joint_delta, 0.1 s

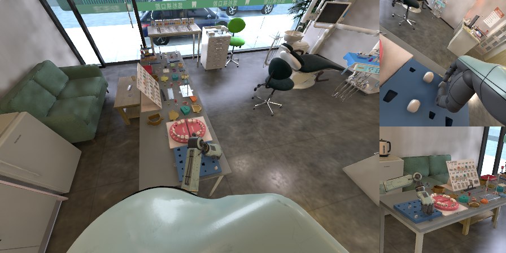R joints 43 4 103 -35 -93 65, 338 -394 5, 0 0 -100, -42 -91 0, 10, tips 23 36 128, 23 77 131, 8 53 89, -13 49 79. Torso joints 739. Base. Head -35 52. Camera 92 -43 835, 51 -35 -78, -57 -82 0

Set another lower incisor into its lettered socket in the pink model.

R498498491499508507499t500500500i500500500m500500500r500500500 B500500500 E500500
